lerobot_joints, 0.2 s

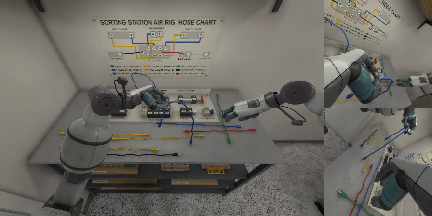R joints 33 80 -32 118 100 -53 -68, 540 -366 170, 35 -6 -93, 8 100 -3, 45, tips 21 25 153, 34 90 154, 9 91 154. L joints 26 19 -14 133 56 -78 68, 508 -29 294, -17 -89 -43, -98 11 16, 0, tips 24 -47 134, 28 -65 136, 9 -56 78. Torso joints 561. Base. Head 0 45. Camera 120 0 664, 71 0 -71, 0 -100 0
{"right_j1.pos": 33.1, "right_j2.pos": 79.6, "right_j3.pos": -32.0, "right_j4.pos": 117.5, "right_j5.pos": 99.6, "right_j6.pos": -53.0, "right_j7.pos": -67.7, "right_grip.pos": 38, "right_thumb_x.pos": 20.9, "right_thumb_y.pos": 25.4, "right_thumb_z.pos": 153.0, "right_index_x.pos": 33.6, "right_index_y.pos": 90.5, "right_index_z.pos": 154.3, "right_middle_x.pos": 8.8, "right_middle_y.pos": 90.8, "right_middle_z.pos": 154.1, "left_j1.pos": 25.8, "left_j2.pos": 19.5, "left_j3.pos": -14.3, "left_j4.pos": 133.0, "left_j5.pos": 56.2, "left_j6.pos": -78.4, "left_j7.pos": 67.6, "left_grip.pos": 0, "left_thumb_x.pos": 23.5, "left_thumb_y.pos": -47.4, "left_thumb_z.pos": 134.0, "left_index_x.pos": 27.8, "left_index_y.pos": -65.1, "left_index_z.pos": 136.0, "left_middle_x.pos": 8.7, "left_middle_y.pos": -55.9, "left_middle_z.pos": 78.5, "t1.pos": 561.0, "forward.pos": 0.0, "left.pos": 0.0, "turn_left.pos": 0.0, "pan.pos": -0.1, "tilt.pos": 45.0}

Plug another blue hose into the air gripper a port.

{"right_j1.pos": 36.3, "right_j2.pos": 72.4, "right_j3.pos": -34.3, "right_j4.pos": 119.3, "right_j5.pos": 90.3, "right_j6.pos": -55.6, "right_j7.pos": -59.7, "right_grip.pos": 38, "right_thumb_x.pos": 21.1, "right_thumb_y.pos": 25.2, "right_thumb_z.pos": 153.0, "right_index_x.pos": 33.6, "right_index_y.pos": 90.5, "right_index_z.pos": 154.3, "right_middle_x.pos": 8.8, "right_middle_y.pos": 90.8, "right_middle_z.pos": 154.0, "left_j1.pos": 24.9, "left_j2.pos": 21.7, "left_j3.pos": -7.0, "left_j4.pos": 131.2, "left_j5.pos": 66.0, "left_j6.pos": -77.5, "left_j7.pos": 65.0, "left_grip.pos": 0, "left_thumb_x.pos": 28.1, "left_thumb_y.pos": -70.9, "left_thumb_z.pos": 119.5, "left_index_x.pos": 32.7, "left_index_y.pos": -44.0, "left_index_z.pos": 120.5, "left_middle_x.pos": 8.7, "left_middle_y.pos": -56.0, "left_middle_z.pos": 78.4, "t1.pos": 560.9, "forward.pos": -0.1, "left.pos": 0.0, "turn_left.pos": 0.0, "pan.pos": 0.0, "tilt.pos": 45.0}
